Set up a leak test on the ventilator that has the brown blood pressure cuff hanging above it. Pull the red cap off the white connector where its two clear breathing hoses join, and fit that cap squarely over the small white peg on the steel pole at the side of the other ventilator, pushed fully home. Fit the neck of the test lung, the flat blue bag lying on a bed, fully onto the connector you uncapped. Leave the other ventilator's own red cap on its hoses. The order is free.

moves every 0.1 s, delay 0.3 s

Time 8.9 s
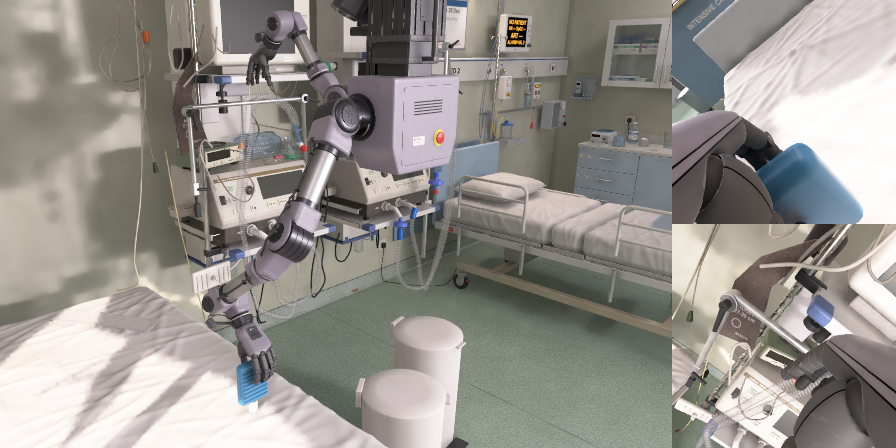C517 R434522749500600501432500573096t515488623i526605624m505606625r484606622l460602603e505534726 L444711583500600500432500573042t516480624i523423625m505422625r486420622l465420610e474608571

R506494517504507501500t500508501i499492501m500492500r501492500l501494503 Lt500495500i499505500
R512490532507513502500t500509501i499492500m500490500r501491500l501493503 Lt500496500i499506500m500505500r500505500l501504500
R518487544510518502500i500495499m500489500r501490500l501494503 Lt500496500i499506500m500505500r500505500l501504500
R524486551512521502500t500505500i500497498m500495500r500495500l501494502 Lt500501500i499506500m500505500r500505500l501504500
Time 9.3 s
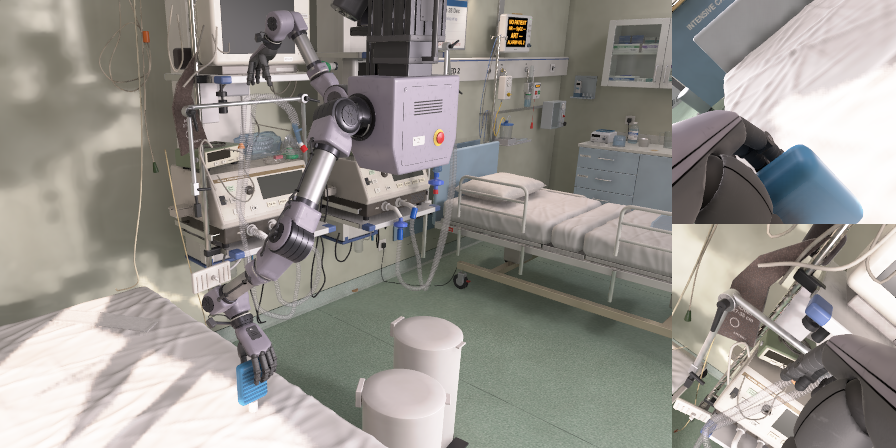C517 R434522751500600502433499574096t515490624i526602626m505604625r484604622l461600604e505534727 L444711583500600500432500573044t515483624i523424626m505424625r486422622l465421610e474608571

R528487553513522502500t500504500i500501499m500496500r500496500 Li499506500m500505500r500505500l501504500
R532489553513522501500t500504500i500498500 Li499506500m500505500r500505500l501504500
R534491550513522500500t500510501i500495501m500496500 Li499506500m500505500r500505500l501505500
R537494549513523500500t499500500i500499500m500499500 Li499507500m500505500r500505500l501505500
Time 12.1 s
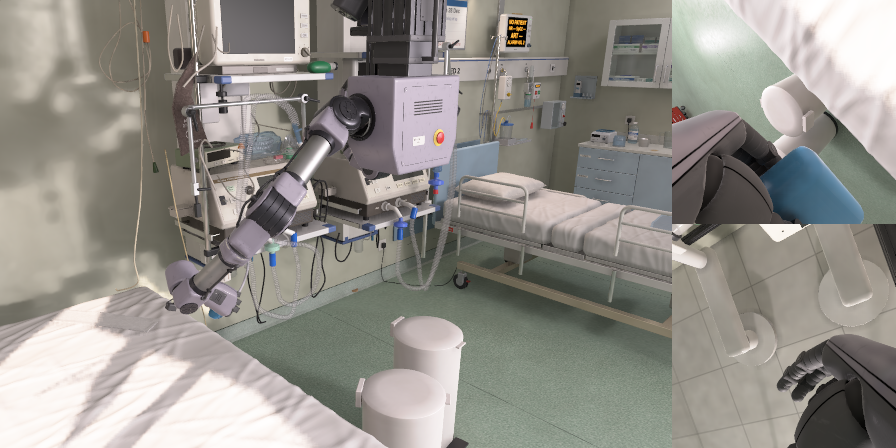C517 R526537825585457531451414514071t515504624i524590626m505590625r485591622l463590608e542600737 L420667608485533593416445505025t516480624i522439626m505440625r488442622l470443609e468586551

R481544489500495471500 L501489504523480506500
R481547488499494472500 L504488505523481506500
R480549487498494472500 L505486507523481506500
R480551485498494472500 L505484510523482507500
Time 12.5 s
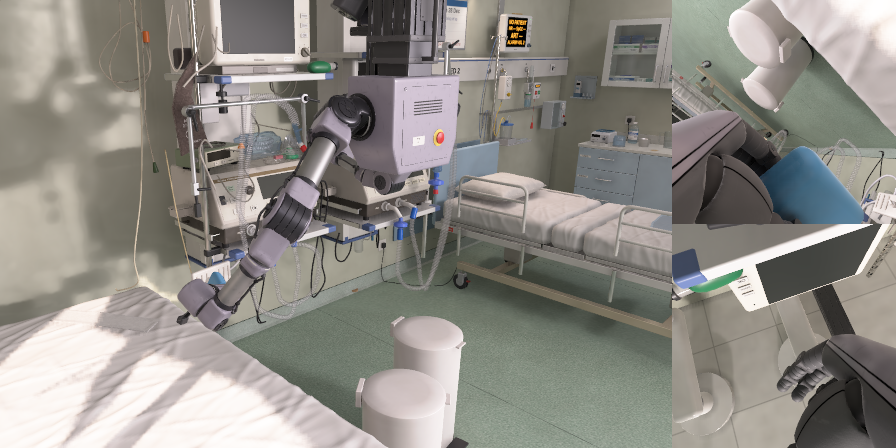C517 R518550821562429532423437510071t515504624i524590626m505590625r485591622l463590608e550608732 L418662609460504591423444469025t516480624i522439626m505440625r488442622l470443609e476589550

R480553483498494472500 L505483511523482508500t504449475l499502500
R481554482498493472500 L506481513523482509500
R482554481498492473500 L506480514522483510500
R483555479498491473500 L506479514522483510500t503449475r501510496l500503499
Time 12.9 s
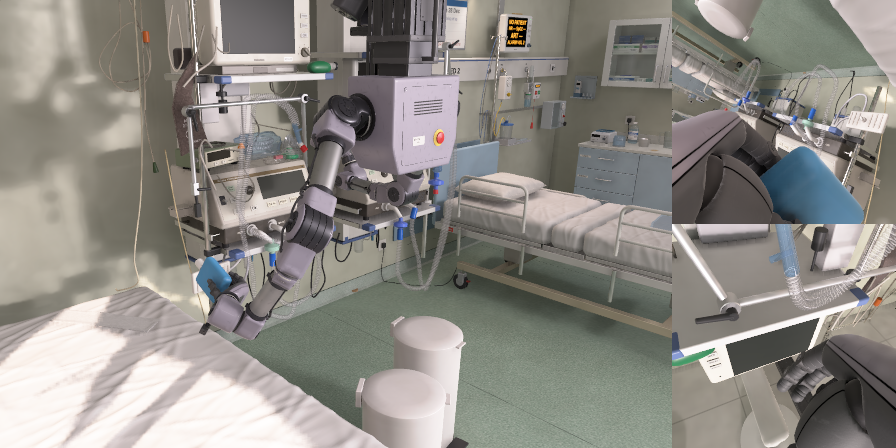C517 R507574814519410539402481502071t515504624i524590626m505590625r485591622l463590608e564618722 L419653612436467569445457428025t516480624i522439626m505440625r488442622l470443609e492598553

R483552477499491474500 L505477514522483510500
R483548477500491475500 L506477514521484510500
R482544477501490476500 L506477514519484510500l499502500
R485531482502491482500 L505483510514488508500
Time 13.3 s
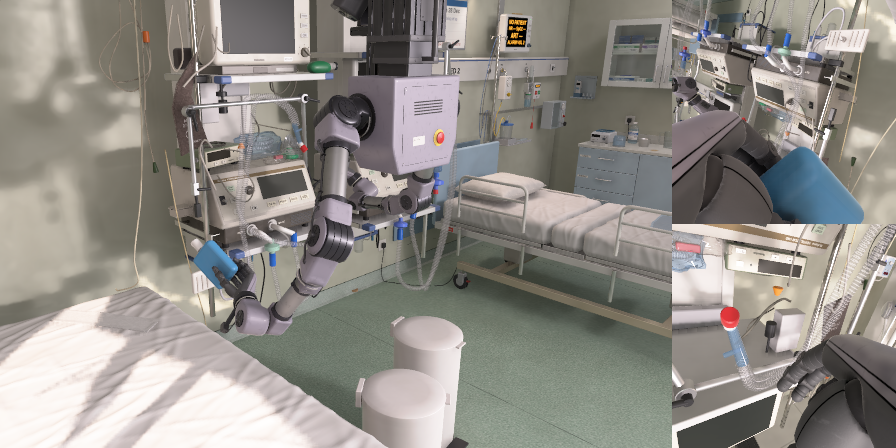C517 R498595807482411542402516492071t515504624i524590626m505590625r485591622l463590608e572621718 L420644616429442540469476408025t515480624i522439626m505440625r488442622l470443610e501605559

R490516490502494489500 L503490505509493505500
R495506495501497494500 L500494502l500504499
R498501499 L500498501501499501500
hold
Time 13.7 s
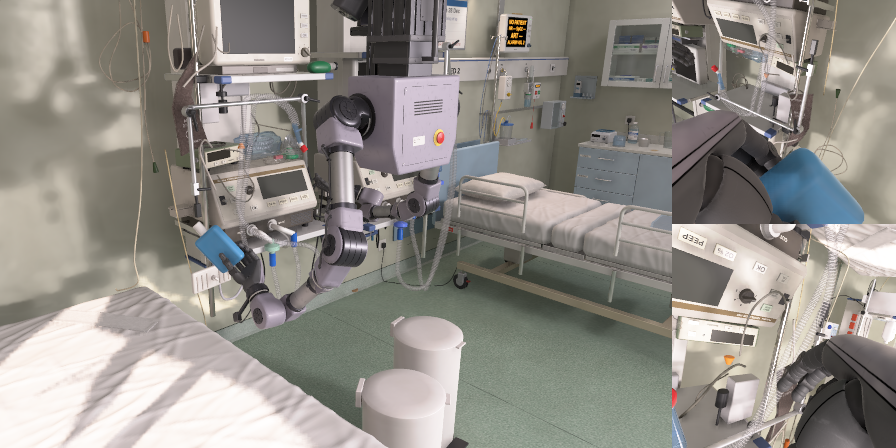C517 R490614797447423536415549480071t515504624i524590626m505590625r485591622l463590608e578622716 L423634620434425504493501400025t515480624i522440626m505440625r488442623l470442610e508613570

L500500500500500500500l499503499
Lm500513494l499503499
Ll499503499
Ll499502500
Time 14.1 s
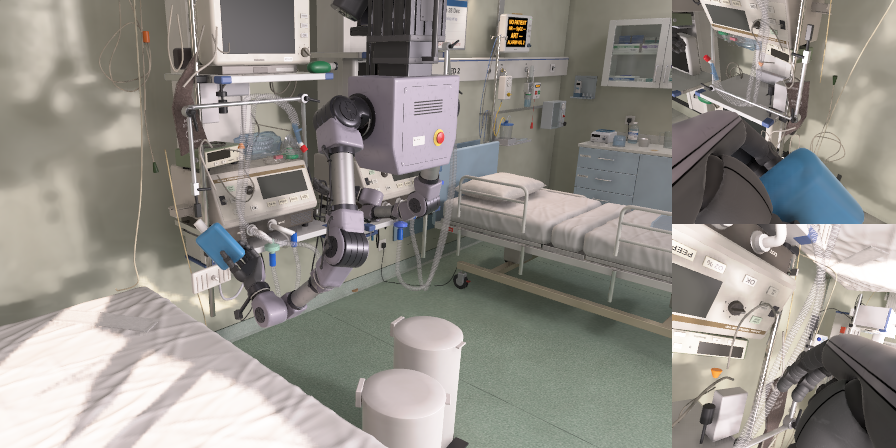C517 R489615796444425534417552479071t515504624i524590626m505590625r485591622l463590608e578622717 L423633620435424501495503400025t515480624i522440626m505440625r488442622l470443610e509613571

R500499500 Lt505448476l499502500
Ll499502499
Ll499504499
Ll499503499
Ll499502500
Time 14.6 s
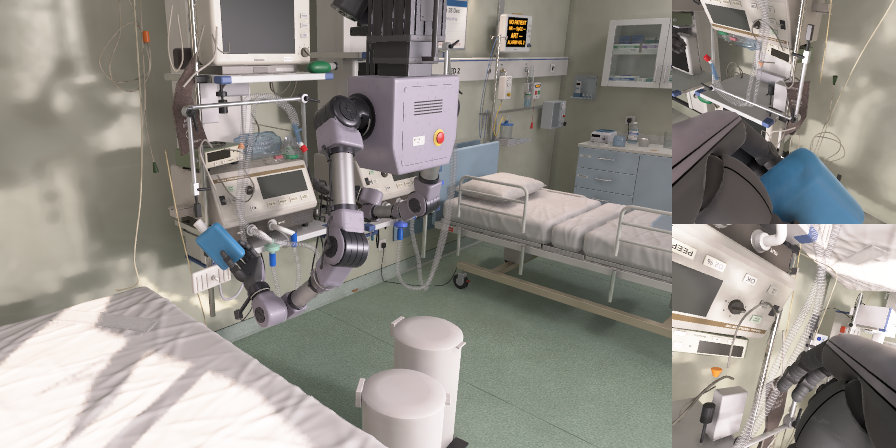C517 R489615796444425534417552479071t515504624i524590626m505590625r485591622l463590608e578622717 L423633620435424501495503400025t515480624i522440626m505440625r488442623l470442610e509613570

Ll499502500 B502496501
Ll499502500 B508487506
Ll499503499 B516475512
Ll499503499 B523464517
Ll499503499 B529455521
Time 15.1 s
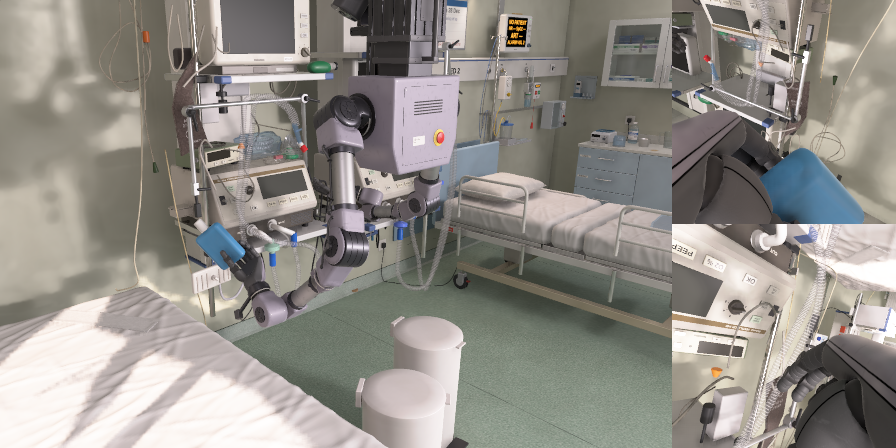C517 R489615797444425534417552478071t515504624i524590626m505590625r485591622l463590608e578622717 L424633620435424501495503400025t515480624i522440626m505440625r488442623l470442610e509613571

R501499502 Ll498502500 B532452523
Ll498502500 B531452523
Lr501510495l498502500 B528457520
Ll498503499 B523465517
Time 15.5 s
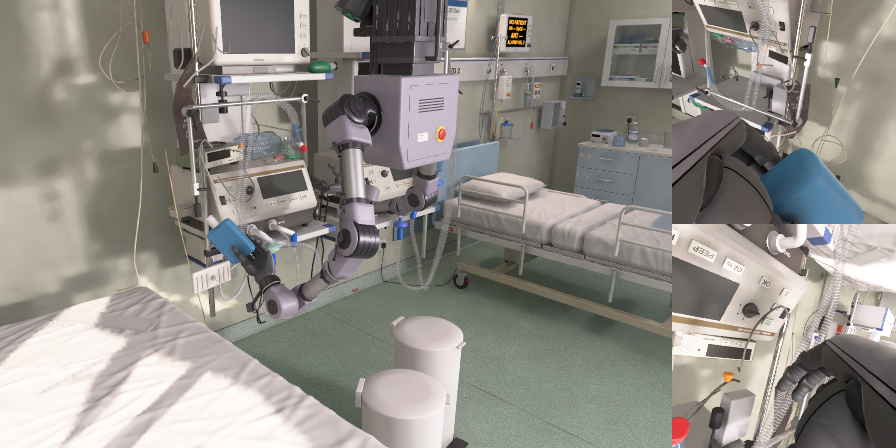C517 R485615812442425531419552474071t515504624i524590626m505590625r485591622l463590608e579622735 L430633633435424498500503400025t515480624i522440626m505440625r488442622l470443609e516613585

Ll498503499 B516476512
Lr501509496l498503499 B507489506
Ll498501500
Ll498501500
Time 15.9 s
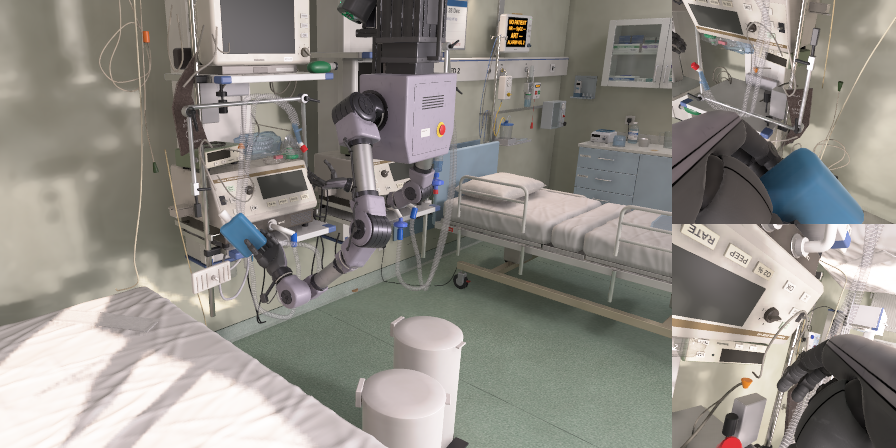C517 R480615830440424527420552469071t515504624i524590626m505590625r485591622l463590608e578622761 L436633648435424493507503400025t515480624i522440626m505440625r488442622l470443609e526613608

Ll498501500
Ll498502500
Ll498502500
Ll498503499
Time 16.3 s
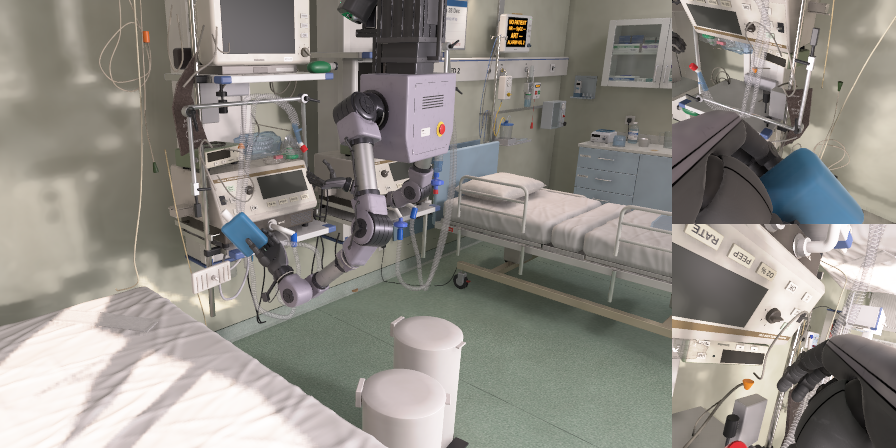C517 R480615830440425527420552469071t515504624i524590626m505590625r485591622l463590608e578622762 L436633647435424493507503400025t515480624i522440626m505440625r488441622l470442609e527613608

Ll498503499
Ll498502500
Li497531484l498501500
Rt500503500m500499500r500499500l501496501 Ll498502500
R498496502t500506500i500496500m500495500r500496500l502492501 Ll498503499
R494491504t500507500r500495500l502492501 Ll498502499
R488482507t500506500i500496500m500495500r500495500l501494500 Ll498502500
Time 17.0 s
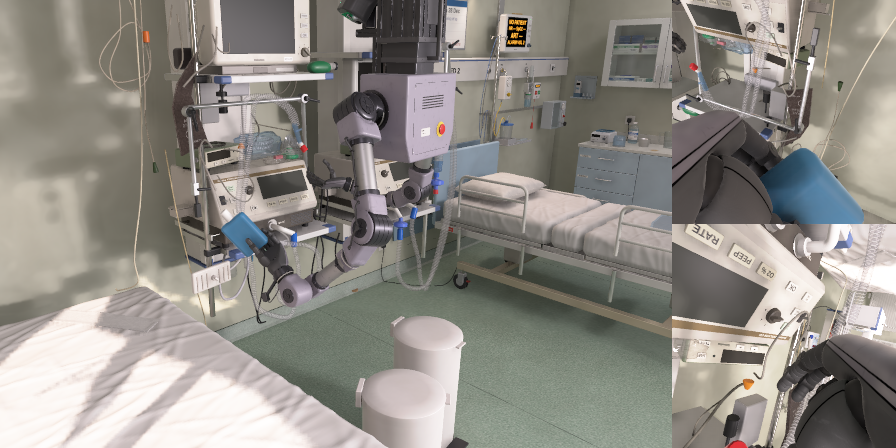C517 R480615830440425527420552469071t515504624i524590626m505590625r485591622l463590608e578622762 L436633647435424493507503400025t515480624i522440626m505440625r488441622l470442610e527613608

R483474510500499500500t500505500i500496500m500495500r500495500l501495500 Ll497501500
R481471511t500504500i500496500m500495500r500495500l501495500 Ll497501500
R482474510t500504500i500495500m500495500r500495500l501495500 Ll498502500
R484479508t500504500i500495500m500495500r500495500l501495500 Ll498502500
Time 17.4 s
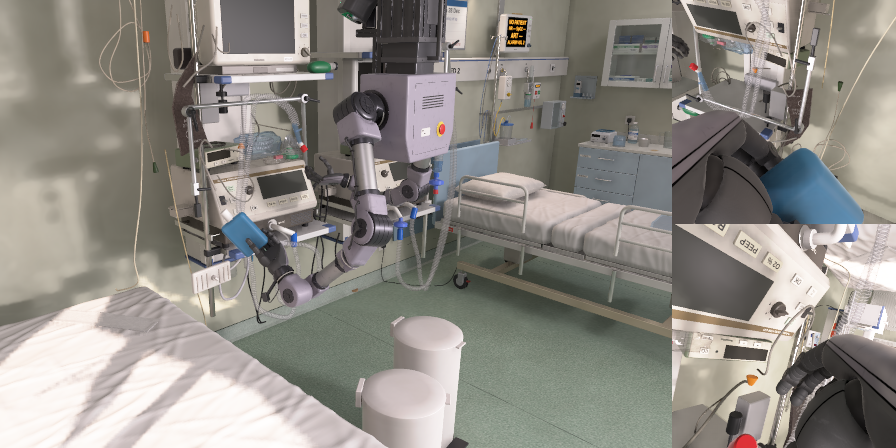C517 R475608833440425527421552468057t515512624i524585626m505584625r486584622l465579609e575621765 L436633647435424493507503400025t515480624i522440626m505440625r488441622l470442609e527613608

R487484506t500504500i500495500m500495500r500495500l501495500 Ll498502500
R491489504t500504500i500495500m500495500r500495500l501495500 Ll498503499
R495494502t500504500i500495500m500495500r500495500l501495500 Ll498503499
R498498501i500495500m500495500r500495500l501495500 Ll497502500
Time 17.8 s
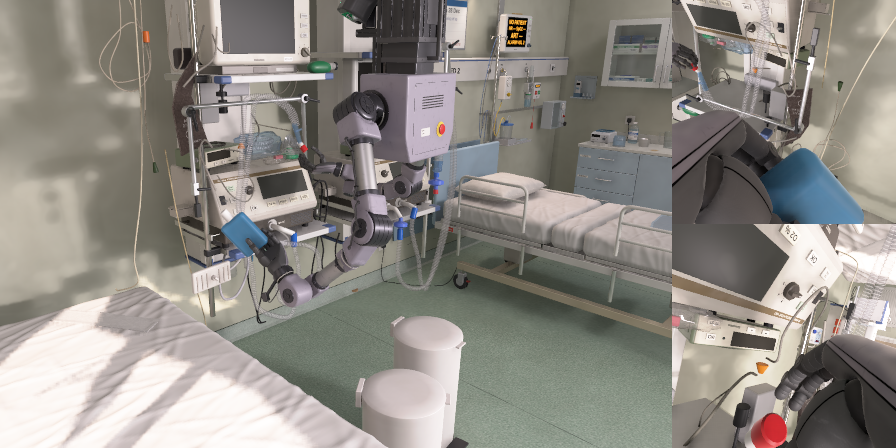C517 R468598836440425526421552468046t515517624i523579626m505577625r486578622l466573609e569618769 L436633647435424493507503400025t515480624i522440626m505440625r488441622l470442610e527613608

Rt500503500i499495500m500495500r500495500l501495500 Ll497501500
Rt500503500i499495500m500495500r500495500l501495500 Ll497501500
Rt500504500i499494500m500495500r500495500l501495500 Ll497502500
Rt500504500i499494500m500495500r500495500l501495500 Ll497502500
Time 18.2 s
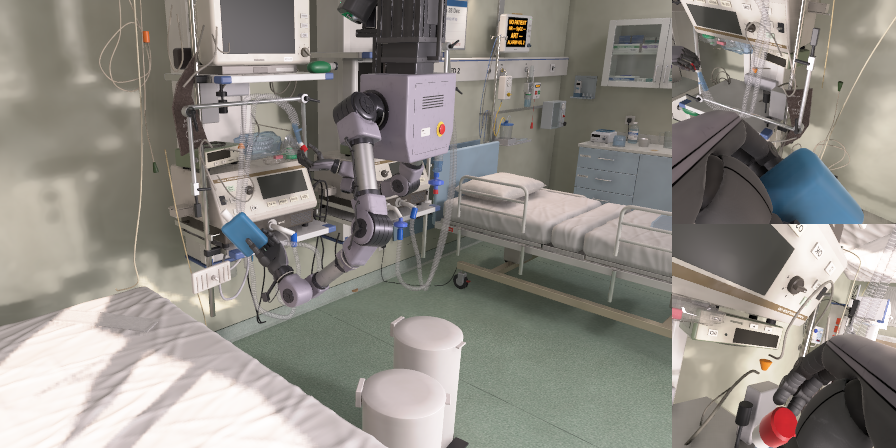C517 R467597837440425527421552468037t515520624i523573626m505572625r487573622l468567609e568617770 L436633647435424493507503400025t515480624i522440626m505440625r488441622l470442609e527613608

Rt500504500i499494500m500495500r500495500l501495500 Lt506448476l497502500
Rt500504500i500496500m500497500r500495500l501495500 Ll497503499
Rt500504500i500499499m500500499r500495500l501495500 Ll497503499
Rt500504500r500495500l501495500 Ll497502500
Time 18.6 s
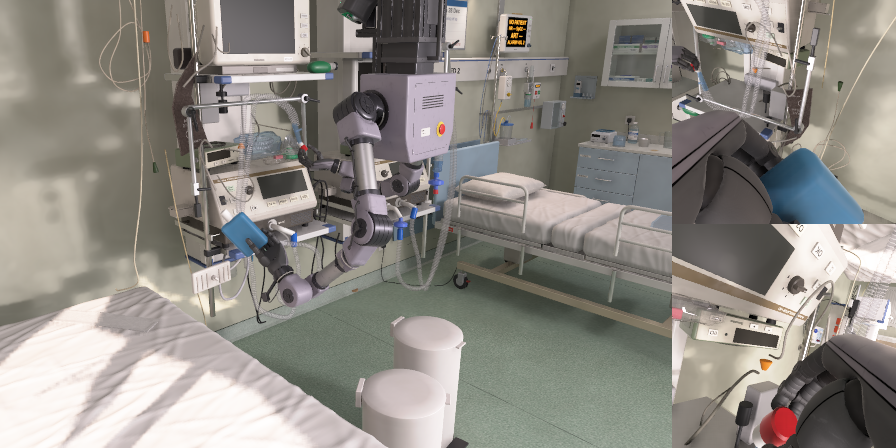C517 R467597837440425527421552468026t515525624i522566626m505566626r488565622l469560609e568617770 L436633647435424493507503400025t515480624i522440626m505440625r488441622l470442610e527613608

Rt501513497i499490497m500494498r500495500l500501500 Ll497500500
Rt503530488i498479493m500488496 Ll497501500
Rt506544476i498471488m500484494 Ll497502500
R501501499t506544476i498471488 Ll497501500
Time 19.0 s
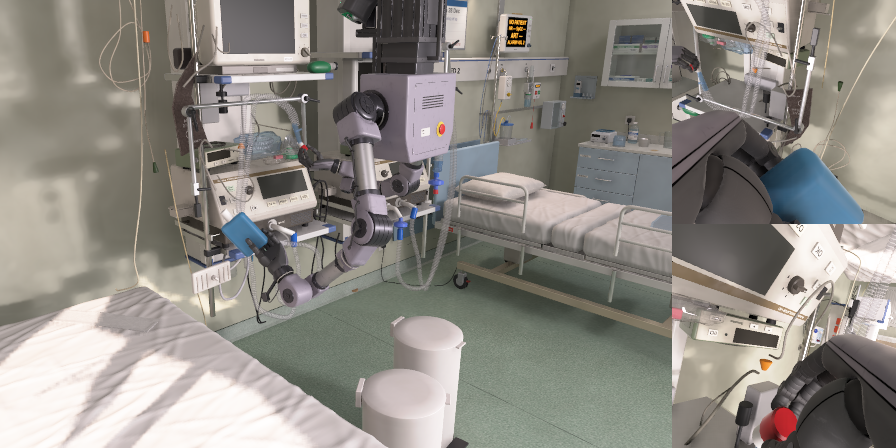C517 R467597837440425527421552468023t515528624i522566625m505566625r488560622l470555609e568617770 L436633647435424493507503400025t515480624i522440626m505440625r488441622l470442609e527613608

R502503498t507544475i498470487m500483493r500499500 Ll497502500
R505507497 Ll497502500
R508511495 Ll497502500
R513518493m500482492 Ll497502500
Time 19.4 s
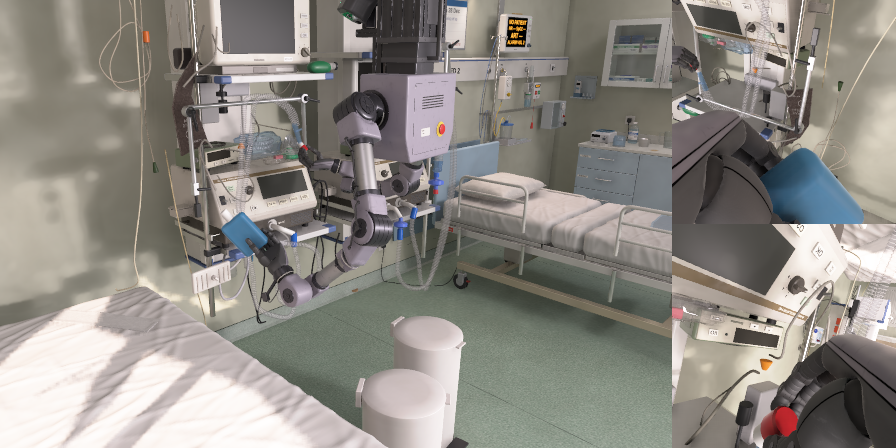C517 R467597837440425527421552468019t515531624i522565626m505565625r488557622l470558609e568617770 L436633647435424493507503400025t515480624i522440626m505440625r488441622l470442609e527613608

R515520493 Ll497502500
R520524494502500498500 Ll497502499
R527532494504500496500 Ll497503499
R533536495507499493500 Li497532483l497502500
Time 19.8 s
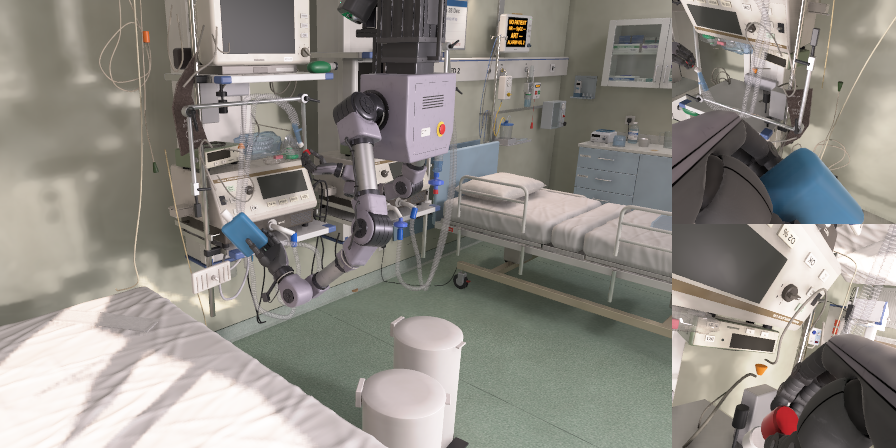C517 R471603835440425527421552468018t514532623i522565626m505566626r488557622l470558609e572619767 L436633647435424493507503400025t515480624i522440626m505440625r488441622l470442610e527613608

R537536496510498490500 Ll497500500
R538534498511497488500 Ll497501500
R537532499511497487500 Ll497502500
R536529499511496486500 Ll497501500
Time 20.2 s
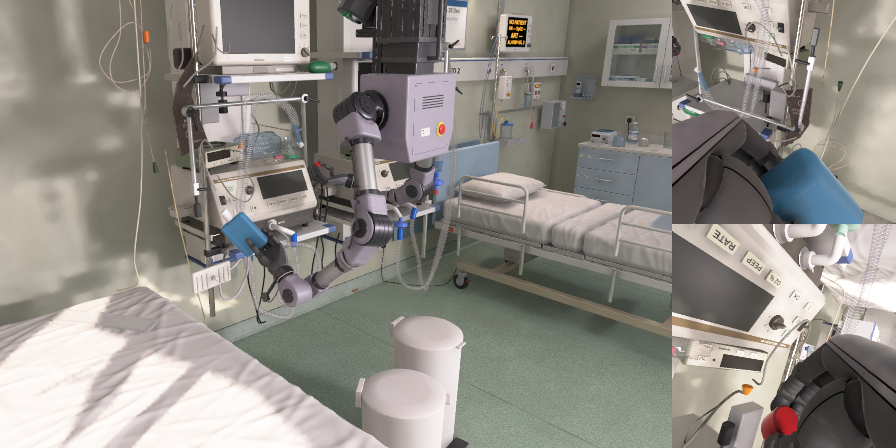C517 R485618832432429518427563473018t514532623i522565626m505566626r488557622l470558609e584621767 L436633647435424493507503400025t515480624i522440626m505440625r488441622l470442609e527613608

R536527499511495486500 Ll497502500
R537526499510495486500 Ll497502500
R537525498510494486500 Ll497502500
R538523497510493487500 Ll497502500
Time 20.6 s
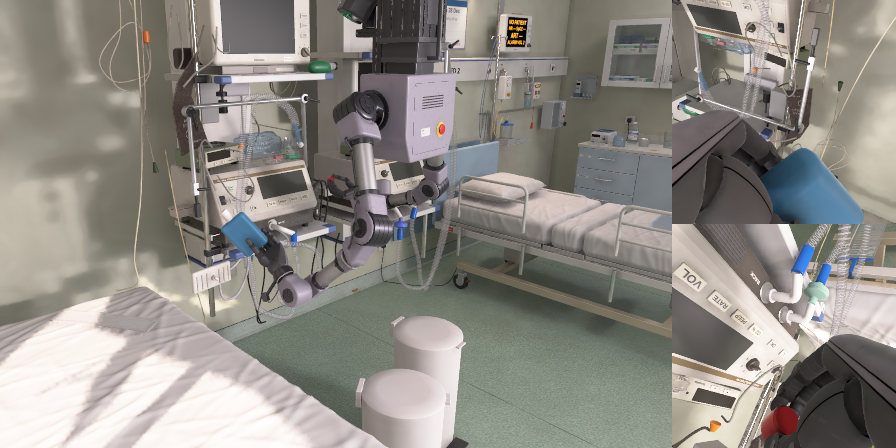C517 R498630832420441505441578480018t514532623i522565626m505566626r488557622l470558609e596619769 L436633647435424493507503400025t515480624i522440626m505440625r488441622l470442609e527613608

R538522498509493487500 Ll497502500
R539521497509493486500 Ll497502499
R539520497509492486500 Ll497503499
R540518497508491487500 Ll497502500
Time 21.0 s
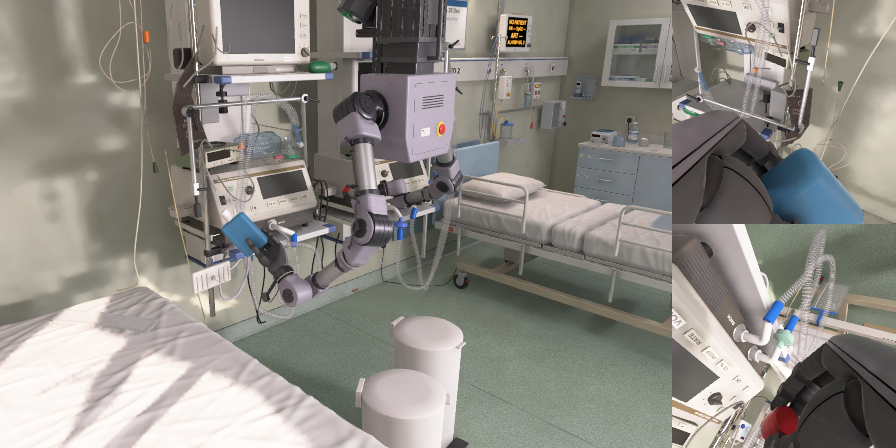C517 R517642830409461487462592489018t514532623i522565626m505566626r488557622l470558609e613613774 L436633647435424493507503400025t515480624i522440626m505440625r488441622l470442610e527613608

R541517497507491486500 Ll496500500
R540515497507491486500t509542476m500481491 Ll496501500
R538513497506491488500 Ll497502500
R529509498504493491500 Ll496501500
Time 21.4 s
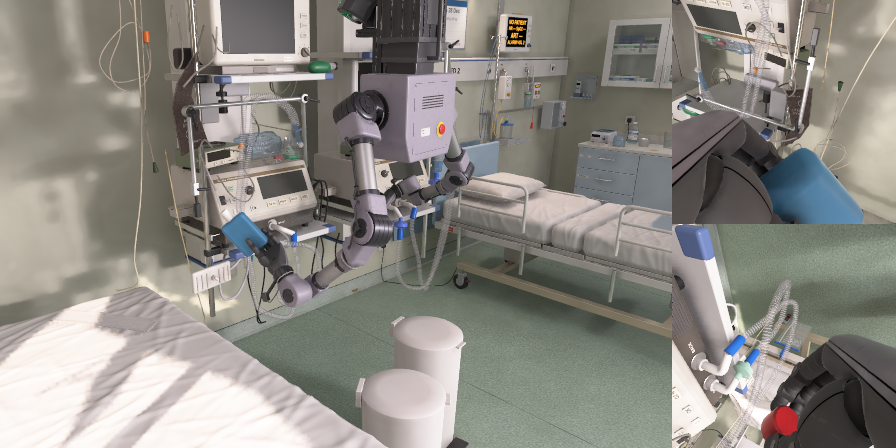C517 R534651828405483472483598497018t514532623i522565626m505566626r488557622l470558609e625606778 L436633647435424493507503400025t515480624i522440626m505440625r488441622l470442610e527613608

R519506499503495493500 Ll496502500
R509502500502497497500 Ll497502500
Ll496502500
Ll496502500
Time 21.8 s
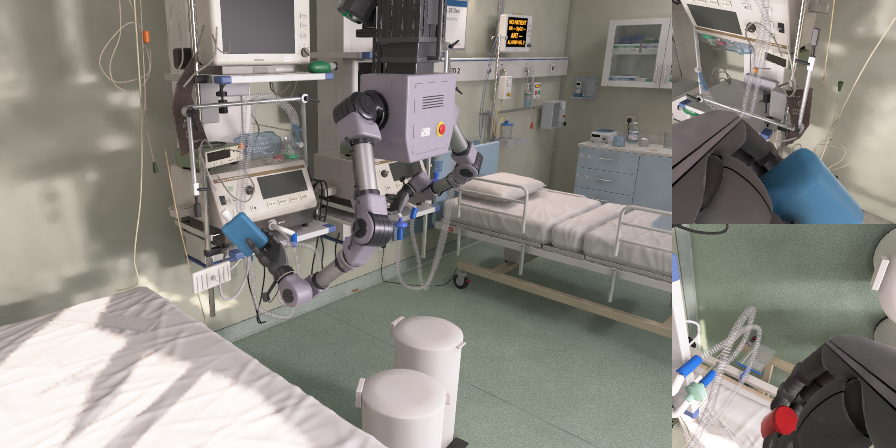C517 R546656827407498462496600503018t515531623i522565626m505565626r488557622l470558609e631601780 L436633647435424493507503400025t515480624i522440626m505440625r488441622l470442609e527613608

Ll496502500
Ll496502500
Ll496502500
R500501499 Ll496502499
Ll496503499
Ll496502500
Ll496500500
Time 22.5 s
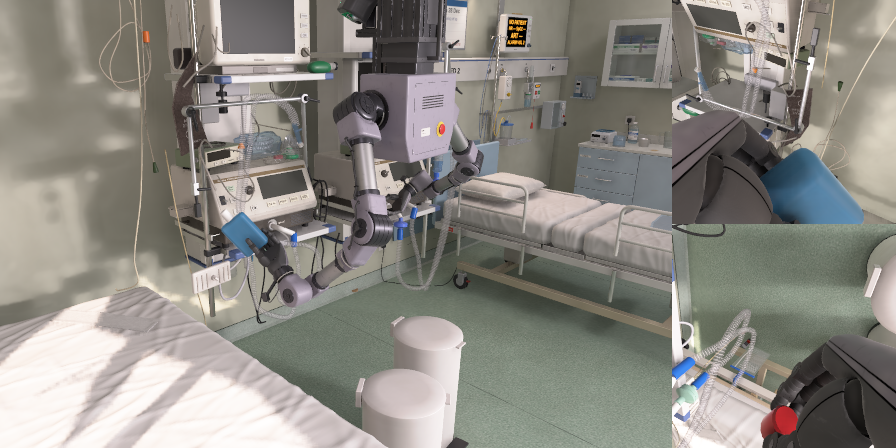C517 R548656827408500461498600504018t515531623i522565626m505565626r488557622l470558609e632599781 L436633647435424493507503400025t515480624i522440626m505440625r488441622l470442610e527613608

Ll496500500
Ll496501500
Ll496501500 B500499499
Lm500512495r500508497l500503499 B502495497
B506487493
B509479488
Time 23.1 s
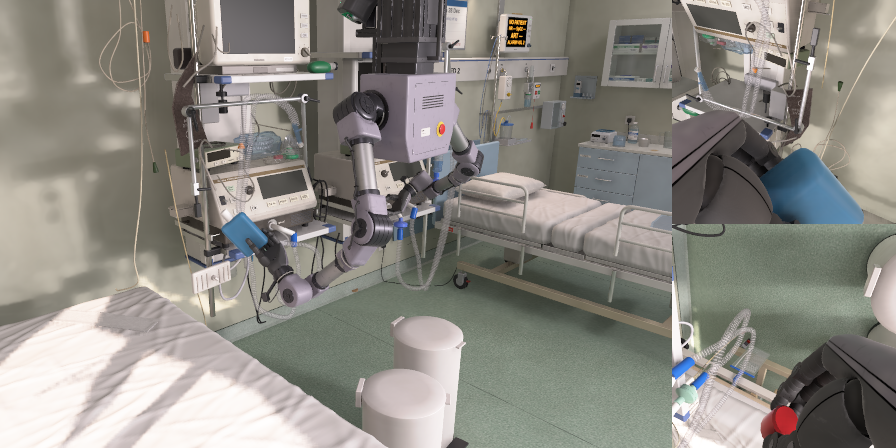C517 R548657827408500461498600504018t515531623i522565626m505565626r488557622l470558609e632599781 L436633647435424493507503400025t515480624i522440626m505440625r488441622l469441609e527613608

R500499502 Lm500513494l499501500 B512472483
B514465479
B517458474
B520452471
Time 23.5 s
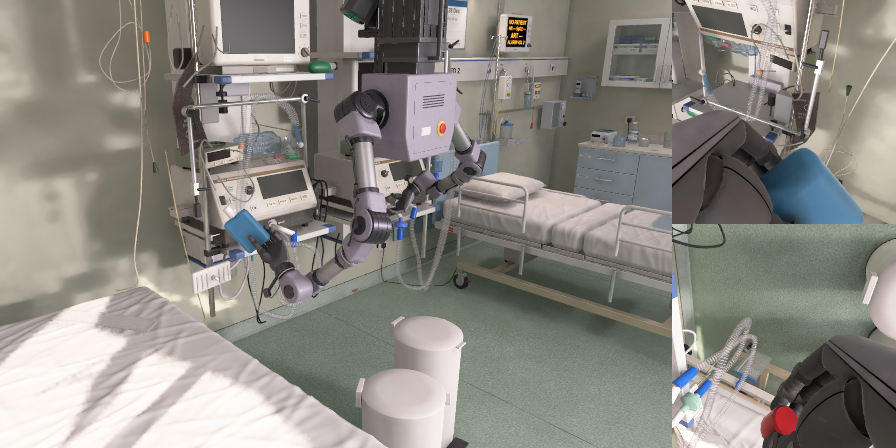C517 R555657835407500464498600504018t515531623i522565626m505565626r488557622l470558609e637599787 L437633660435424496503503400025t515480624i522440626m505440626r488441622l470442609e526613618

B522447468
B523442466
B524439464
B525437462
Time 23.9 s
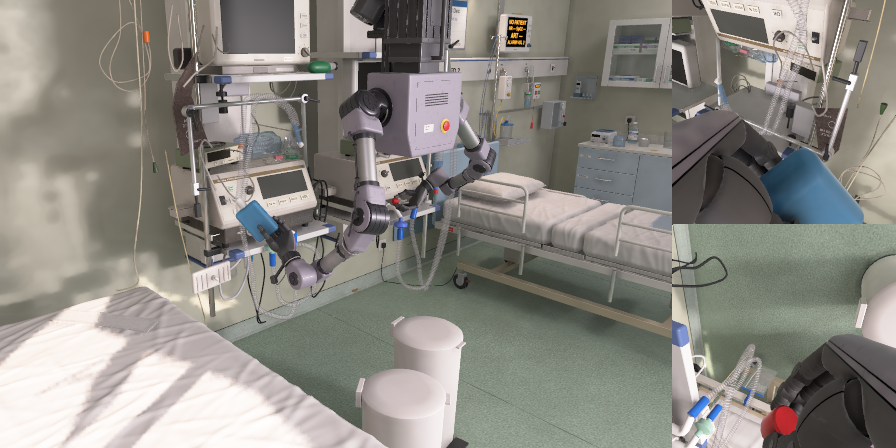C517 R574657856404500472498600504018t515531623i522565626m505565626r488557622l470558609e652599800 L442633691435424501495503400025t515480624i522440626m505440626r488441622l470442609e527613642

B526436461
B526434461
B526434461
B526434460
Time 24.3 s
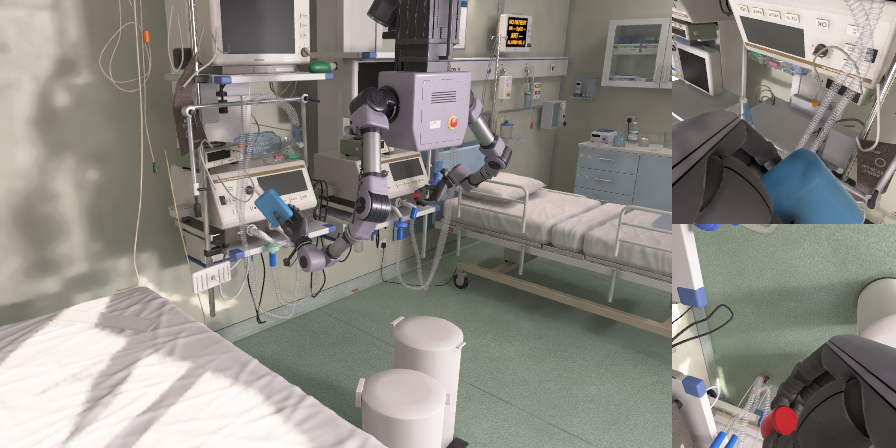C517 R603657881401500483499600505018t515531623i522565626m505565626r488557622l470558609e674599816 L452633732435424508484503401025t515480624i522440626m505440626r488441622l470442609e532613673

B525437462
B524439464
B523443466
B520449469
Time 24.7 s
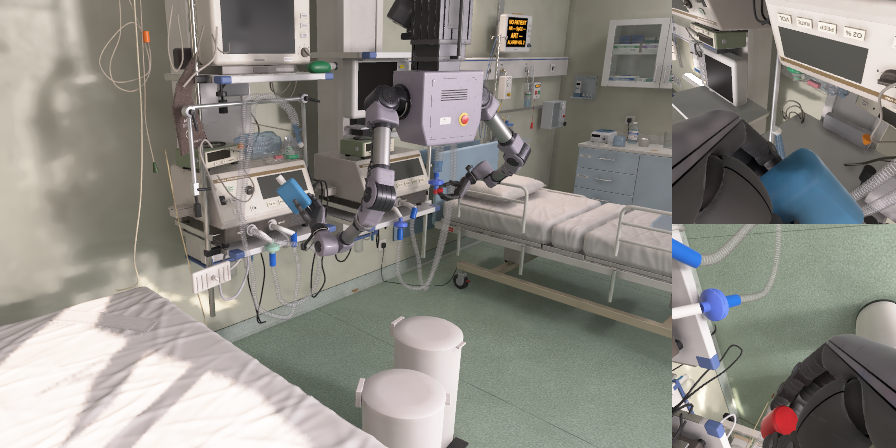C517 R635657903400500495499600505018t515531623i522565626m505565626r488557622l470558609e698599831 L468633773437424516472503404025t515480624i522440626m505440626r488441622l470442609e540613705

B519453471
B517459475
B514466480
B511473484
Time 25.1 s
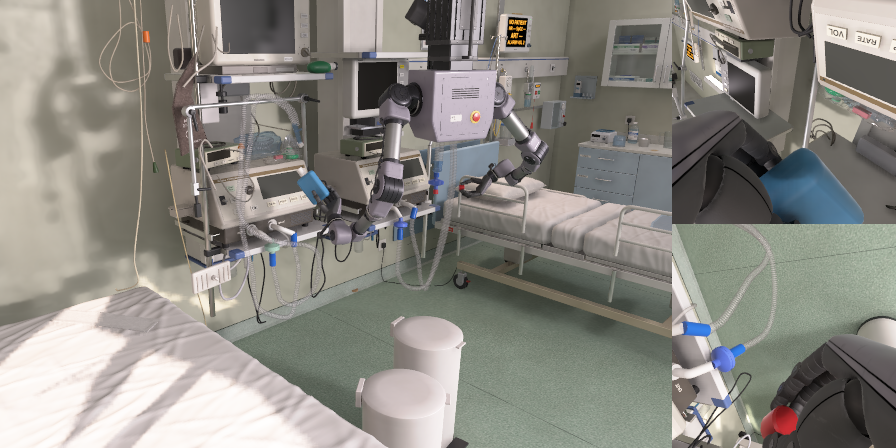C517 R660657916400500503500600505018t515531623i522565626m505565626r488557622l470558609e714599838 L483633801438424521464503407025t515480624i522440626m505440626r488441622l470442609e548613725

Rt507542477 B509480488
B506488492
hold
hold
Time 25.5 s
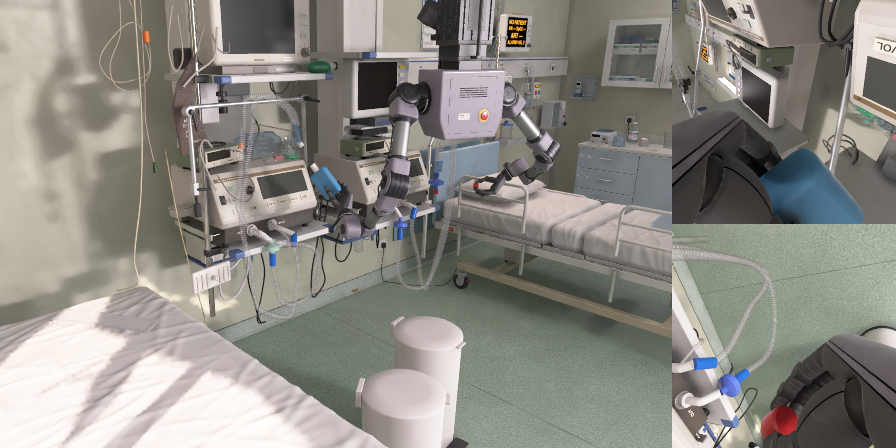C517 R678657924400500509500600505018t515531623i522565626m505565626r488557622l470558609e729599844 L495633820439424525459503409025t515480624i522440626m505440626r488441622l470442609e555613741

hold
hold
hold
hold
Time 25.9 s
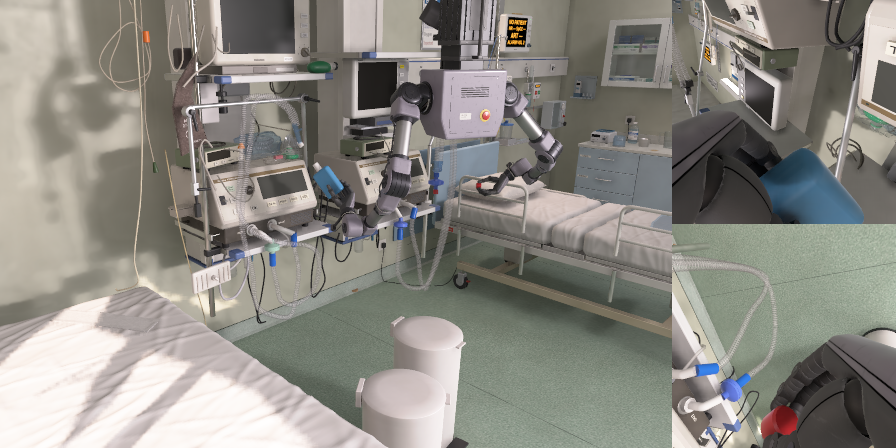C517 R680657925400500510500600505018t515531623i522565626m505565626r488557622l470558609e732600845 L496633822440424525458503409025t515480624i522440626m505440626r488441622l470442609e557613745

L496495503
L491489507499501500500
L484480512498501499500
L479473516498501499500
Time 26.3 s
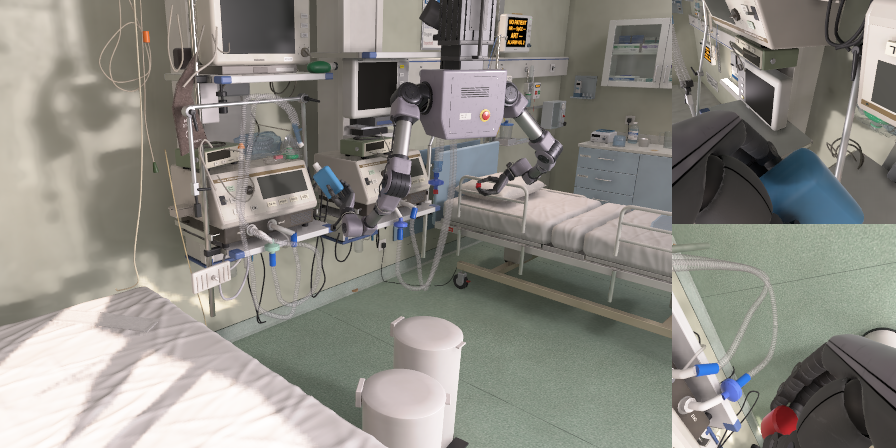C517 R681657925401500510500600505018t515531623i522565626m505565626r488557622l470558609e732599845 L496633823440424525458503409025t515480624i522440626m505440626r488441622l470442609e556613745

L479472516498501499500
L481476513
L486482508
L489486505500501500500
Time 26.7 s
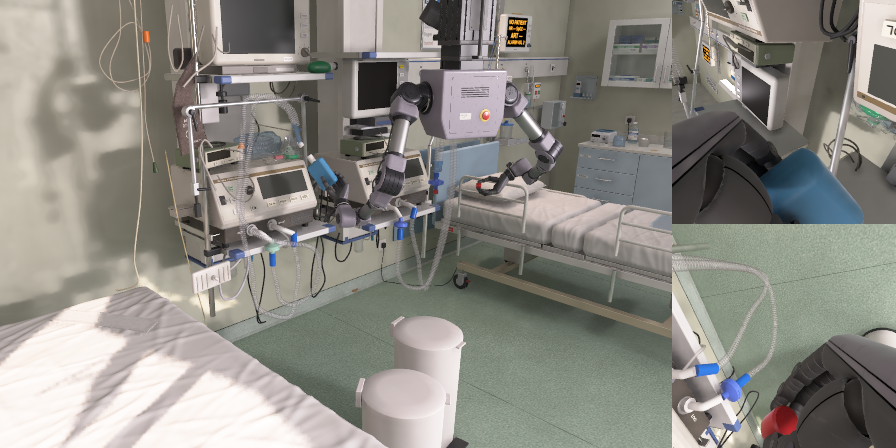C517 R681657926400500510500600505018t515531623i522565626m505565626r488557622l470558609e732599845 L488624828439426528457501410025t515480624i522440626m505440626r488441622l470442609e551610742

L492490503
L494492503
L495492503
L492490504
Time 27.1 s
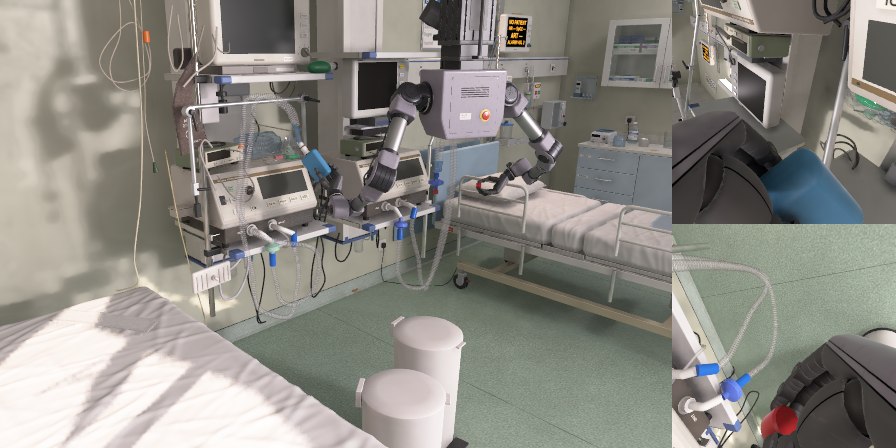C517 R681657926400500510500600505018t515531623i522565626m505565626r488557622l470558609e732599845 L483617832439426529456501410025t515480624i522440626m505440626r488441622l470442609e542606740

L490488505t506448475i498529486m500514493l500502500
L488486506
L488486506
L487485506l500503499
